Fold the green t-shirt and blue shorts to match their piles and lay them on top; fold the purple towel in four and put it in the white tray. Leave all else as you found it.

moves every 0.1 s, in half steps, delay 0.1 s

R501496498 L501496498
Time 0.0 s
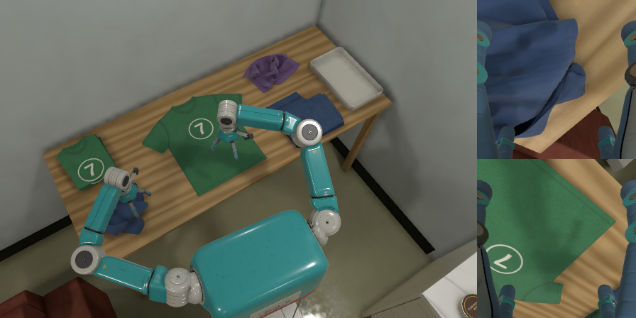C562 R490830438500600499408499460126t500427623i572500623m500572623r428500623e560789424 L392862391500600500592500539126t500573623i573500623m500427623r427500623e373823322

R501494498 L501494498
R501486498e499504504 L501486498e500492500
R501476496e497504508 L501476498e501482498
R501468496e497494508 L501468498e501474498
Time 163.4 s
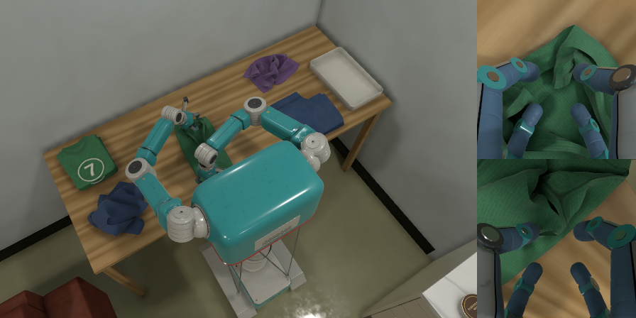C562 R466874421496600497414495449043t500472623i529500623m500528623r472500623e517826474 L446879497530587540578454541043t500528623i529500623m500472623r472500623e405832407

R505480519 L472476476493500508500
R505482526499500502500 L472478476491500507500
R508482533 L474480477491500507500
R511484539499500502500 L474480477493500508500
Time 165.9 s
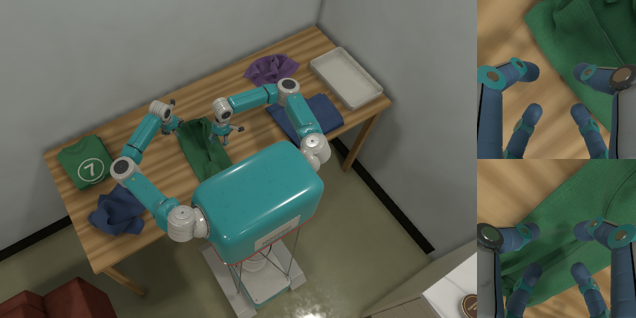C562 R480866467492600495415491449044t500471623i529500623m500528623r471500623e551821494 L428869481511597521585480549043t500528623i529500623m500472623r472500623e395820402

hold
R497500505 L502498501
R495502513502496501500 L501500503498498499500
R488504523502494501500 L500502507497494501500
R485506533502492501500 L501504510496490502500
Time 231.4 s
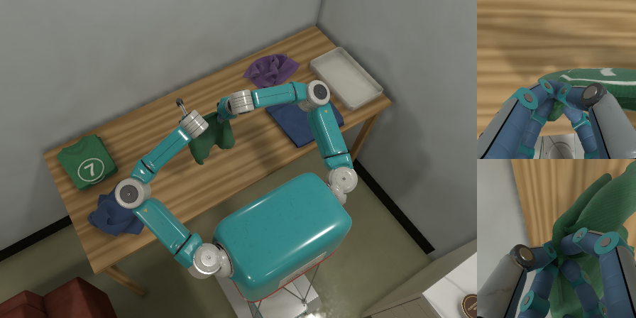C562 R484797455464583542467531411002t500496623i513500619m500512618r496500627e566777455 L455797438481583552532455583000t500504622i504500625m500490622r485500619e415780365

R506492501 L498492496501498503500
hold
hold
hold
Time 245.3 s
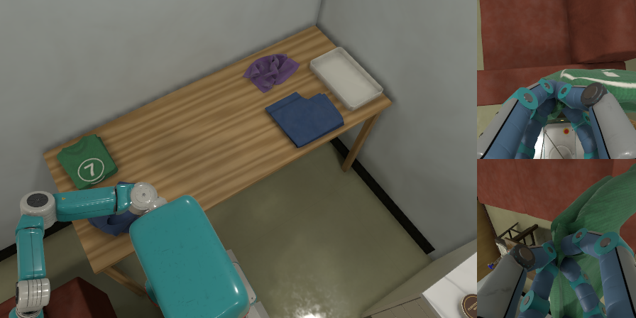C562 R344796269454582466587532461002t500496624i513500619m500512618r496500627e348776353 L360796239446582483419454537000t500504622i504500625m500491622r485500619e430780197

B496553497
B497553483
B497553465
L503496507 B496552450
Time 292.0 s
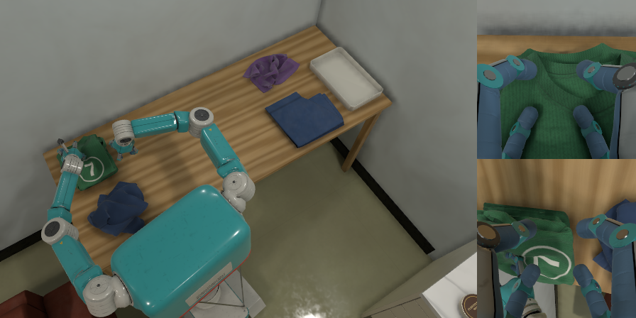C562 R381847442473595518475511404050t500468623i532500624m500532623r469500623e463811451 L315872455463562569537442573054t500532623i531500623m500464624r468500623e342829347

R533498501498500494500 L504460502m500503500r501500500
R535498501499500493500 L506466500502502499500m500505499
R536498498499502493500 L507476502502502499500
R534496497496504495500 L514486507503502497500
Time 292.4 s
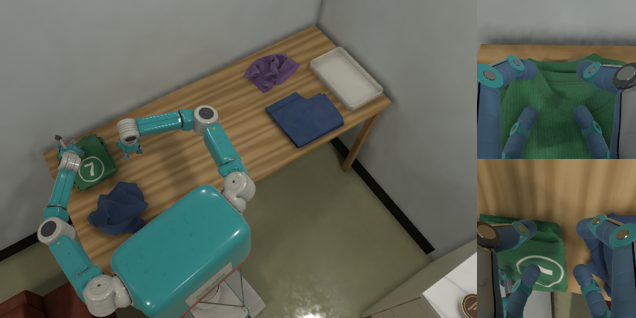C562 R388847442478596517475511404050t500468623i532500624m500532623r469500623e467811452 L316865456464562570537441572052t500532623i531500623m500466624r468500623e340826346

R534496497495506497500 L525492513505502496500
R534496494494508500500 L536496517506504495500m500501500
R533496490494508500500 L540496518506504495500
R530498489496508498500 L539498517506504495500
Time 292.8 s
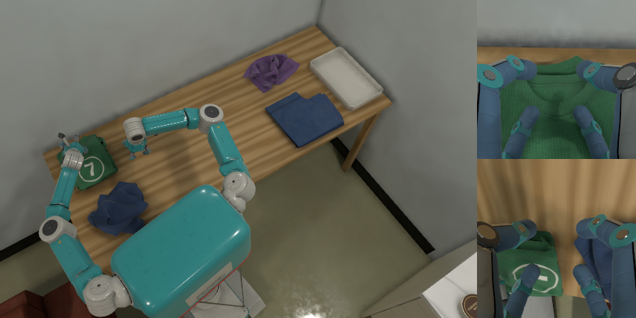C562 R395846441480597514471508405050t500468623i532500624m500532623r469500623e472811455 L322864459468561572537438569051t500532623i531500623m500468623r468500623e341826347

R529498491496508498500 L533498516506502495500
R525498489494508500500 L521504509
R522496489493510498500 L514510504502502499500
R518496490493510498500 L507522502
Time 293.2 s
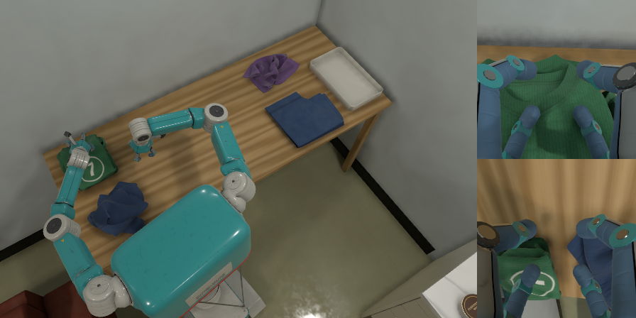C562 R401847439482598512465505406050t500468623i532500624m500532623r469500623e476812456 L328865462470560575536434567050t500532623i531500623m500468623r468500623e344827349

R515498490494508500500 L503530500
R513498491496506498500 L503530500
R511496491496506498500 L504528499
R506496492 L502522499
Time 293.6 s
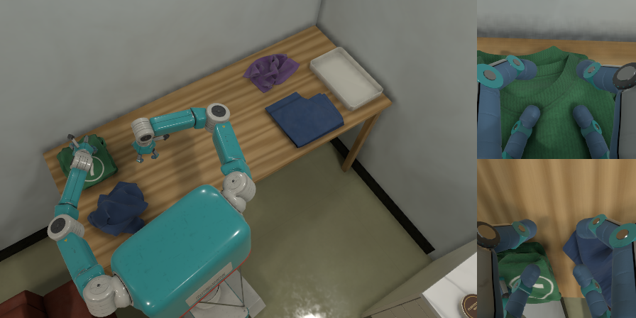C562 R404847437483598509460501409050t500468623i532500624m500532623r469500623e478813457 L329871462471559575536434566050t500532623i531500623m500468623r468500623e346830350

R505498496497504500500 L502516499
R503498497500502500500
hold
Lr498500500
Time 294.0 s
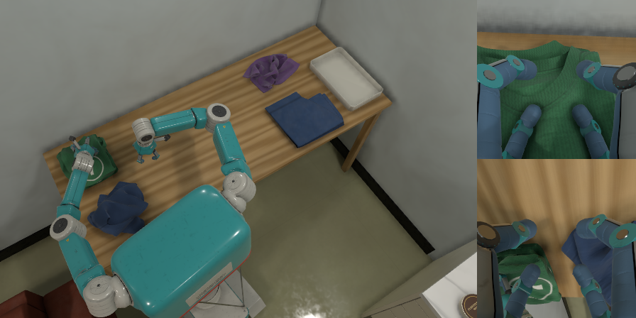C562 R405847436484598508458501409050t500468623i532500624m500532623r469500623e478813457 L329874462471559575536434566048t500532623i531500623m500470623r469500623e347831350

Lm500497501
L502502499
Lr498500501
Lm500496501
Lr497500501
hold
Lm500496501
hold
L502498499m500495501
L502492499
L500480497499498498500
L500468497497498500500
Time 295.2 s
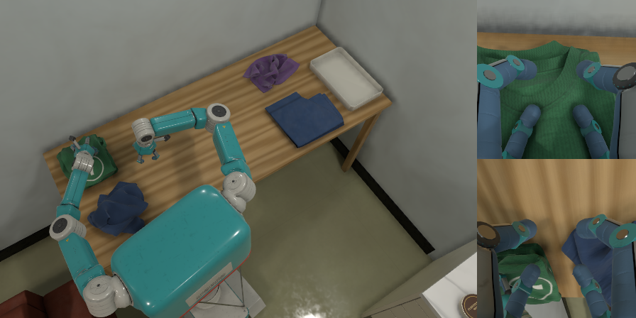C562 R405847436484598508458501409050t500468623i532500624m500532623r469500623e478813457 L329873462471560575536434566050t500532623i531500623m500468623r468500623e347831350

L502456496497500500500m500497500
L502448493496500498500m500501500r501500500
L499444490493500498500m500503499
L501444489490500498500
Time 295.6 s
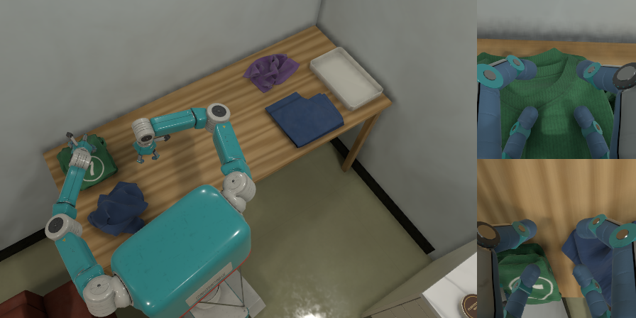C562 R405847436484598508458501409050t500468623i532500624m500532623r469500623e478813457 L329866461471562573535436568053t500532623i531500623m500465624r467500624e344827350

L501446483488500495500
L503448479488500495500
L500448473485500495500
L501450467485500495500
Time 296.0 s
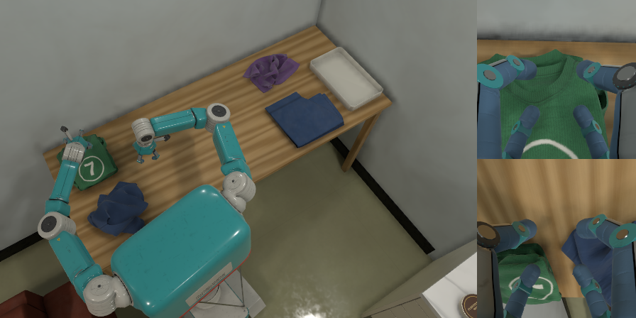C562 R405847436484598508458501409050t500468623i532500624m500532623r469500623e478813457 L329855458473568568534441573051t500532623i531500623m500468623r468500624e342819349

L500452463485498495500
L500456457485498495500
L500456452485500495500
L499458448485500495500
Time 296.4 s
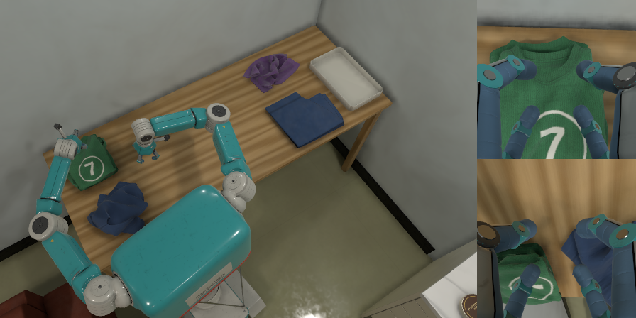C562 R405847436484598508458501409050t500468623i532500624m500532623r469500623e478813457 L329846450475577559531449580051t500532623i531500623m500468623r468500624e338813346

L500460445485500495500
L501464443488500495500
L501470446488500495500
L500476452489500496500
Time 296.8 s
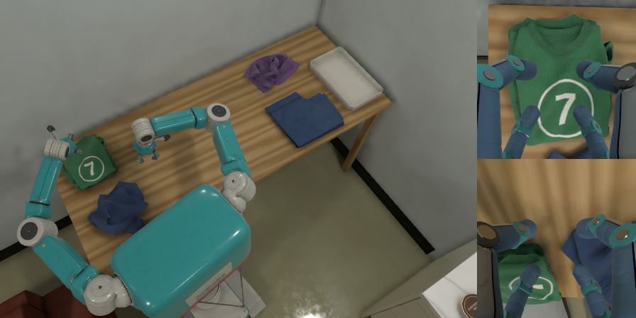C562 R405847437484598508458501409050t500468623i532500624m500532623r469500623e478813457 L328838438478583550529456585051t500532623i531500623m500468623r468500624e332807340

L501482462492500497500
L502488472493500498500
L500492482496500498500
hold
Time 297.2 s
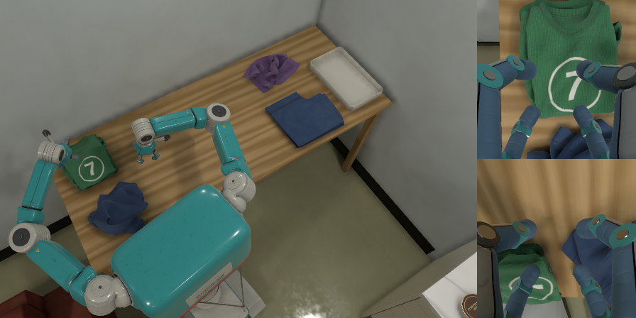C562 R405847436484598508458501409050t500468623i532500624m500532623r469500623e478813457 L328835430480587545528462588051t500532623i531500623m500468623r468500624e329805336

hold
hold
R502504496499500498500 L505504496496500498500
R501512492497498500500 L511510491492500497500
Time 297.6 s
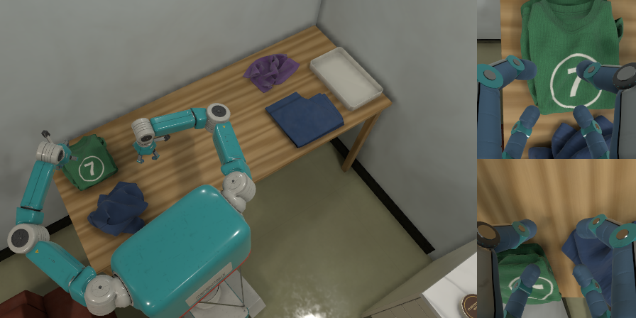C562 R405847436484598508458501409050t500468623i532500624m500532623r469500623e478813457 L328834429480588544528462588051t500532623i531500623m500468623r468500624e329805335

R500522484496496498500 L518520487488500495500
R501530480496496498500 L525530483483500493500
R502536477496496495500 L527536479481500490500
R502538475495496497500 L528538478478500490500
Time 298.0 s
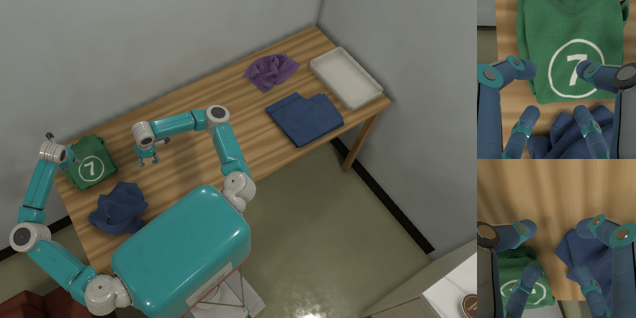C562 R405851434485599505460499409050t500468623i532500624m500532623r469500623e478816456 L331839426483592536527469591051t500532623i531500623m500468623r468500624e330806337

R500538473495494497500 L528538478478500490500
R502540475495494497500 L528538478477500488500
R502540475495494497500 L528538478477500488500
R499538474495496497500 L528538478478500490500
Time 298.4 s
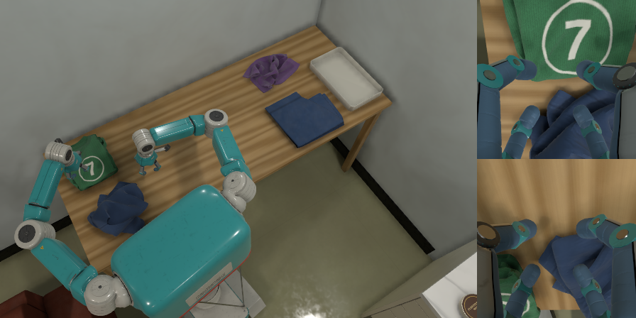C562 R405861428488599501463496407050t500468623i532500624m500532623r469500623e476821455 L337848421491598520525483595051t500532623i531500623m500468623r468500624e332809340

R500536476495496497500 L527536479481500490500
R502534477496496495500 L524532482482500492500
R501524483497496497500 L519524486486500493500
R501514489 L515516490490500495500
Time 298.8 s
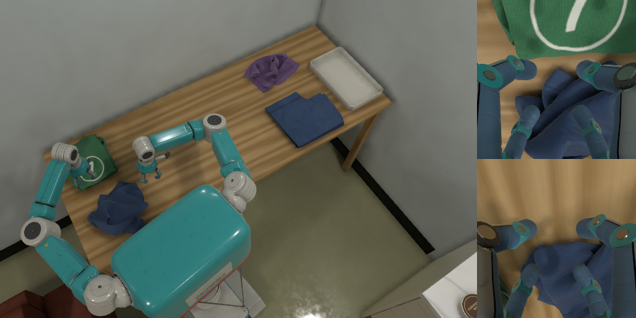C562 R405869423491599497466494406050t500468623i532500624m500532623r469500623e475826454 L343857417498600505524496597051t500532623i531500623m500468623r468500624e334812342

R502506493497498500500
hold
R500498500500500500500
hold
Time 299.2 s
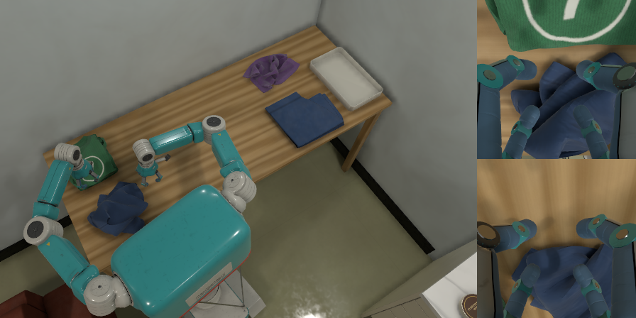C562 R405872422491599495468492406050t500468623i532500624m500532623r469500623e475828453 L345859416500600500524499597051t500532623i531500623m500468623r468500624e335813343

L500498497t500496500i496500500m500504500r505500500
L503506495500504500500t500495500i495500500m500505500r506500500
L505518490501510502500t500495500r506500499
L507530486503516503500t500496500i496500500m500505500
